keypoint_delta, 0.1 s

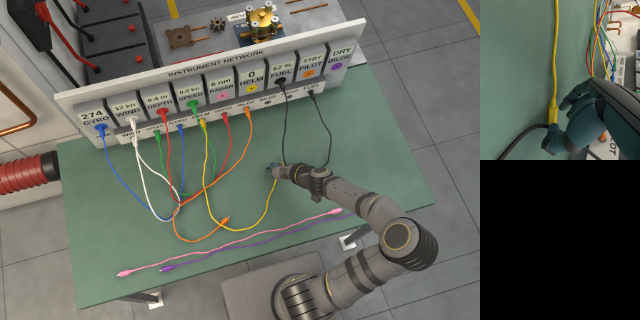R 118 1169 440, 8 76 64, -99 11 -2, 14, tips 14 20 90, 14 57 92, 6 36 62. Base. Camera 1181, -1 93 37, 100 1 0

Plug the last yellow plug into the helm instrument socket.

R494507503498500499507499500t500503500i500499500m500500500 B500500500
